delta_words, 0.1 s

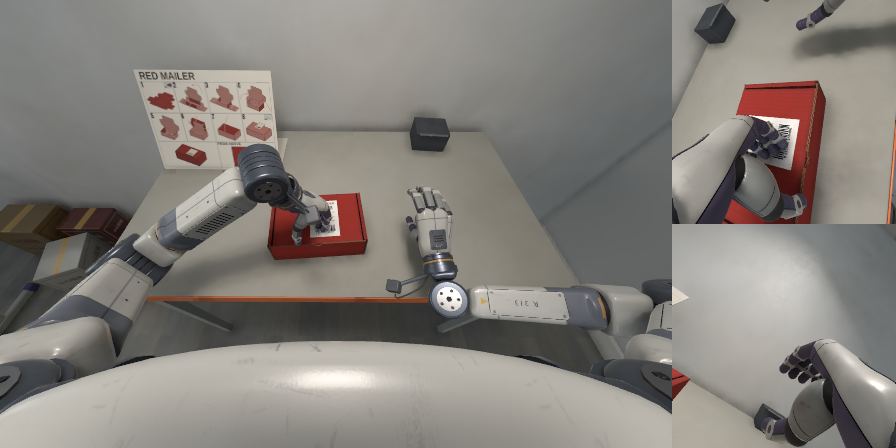R 185 431 343, -7 40 91, -4 -91 40, 60, tips 15 9 124, 21 84 126, 4 84 125, -13 85 122, -28 87 110. L -62 466 288, -15 97 -20, -69 -25 -68, 60, tips 15 -9 124, 20 -84 125, 4 -83 124, -13 -85 122, -27 -86 109. Base. Head 0 56. Camera 1346, 0 83 56, 100 0 0

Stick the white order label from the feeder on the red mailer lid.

R down 1 away 1 tipaway 0 open 1t500500500i500500500m500500500r500500500 L up 5 away 1 tipnear 1 tipleft 1 open 1t500500500i500500500m500498501r500500499 B500500500 E500500
